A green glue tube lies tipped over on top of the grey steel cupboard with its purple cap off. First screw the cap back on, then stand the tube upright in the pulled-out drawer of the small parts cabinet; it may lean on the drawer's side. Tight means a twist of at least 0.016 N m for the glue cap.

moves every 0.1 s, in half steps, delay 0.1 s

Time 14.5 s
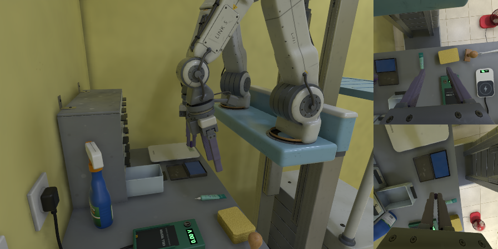C518 R502578438500600500600500497008e529456471 L517576393527596506524500403043e545455399

R461426522502446499500 L486622577505500484487
R463426522502446499500 L488608571504500484500
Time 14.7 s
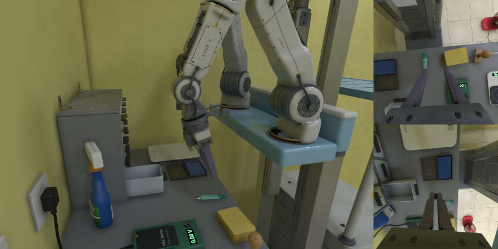C518 R499573439500600499599500511008e531455475 L516586399531595508524500403030e534460399

R464428519500448500500 L490594564504500486500
R468436518500454500500 L492574550503500491500
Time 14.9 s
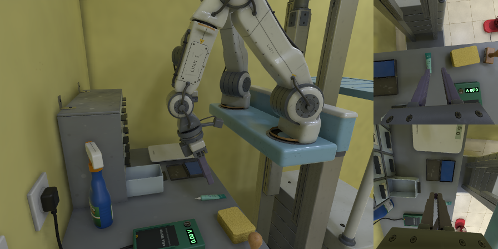C518 R496567441500600500597500525008e533453478 L515594404536593509524500403029e524466400

R473448514500462500500 L493556540502500493500
R482466510 L495536525
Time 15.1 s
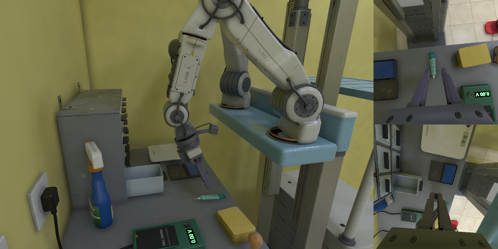C518 R493562442500600500593500536008e535453481 L514600408538592509524500403029e517472403

hold
R497492503
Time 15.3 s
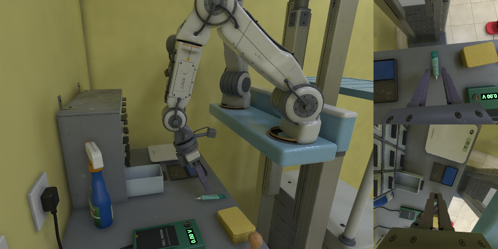C518 R492559443500600500591500542008e535452482 L514603410539591509524500403029e513475404

hold
hold
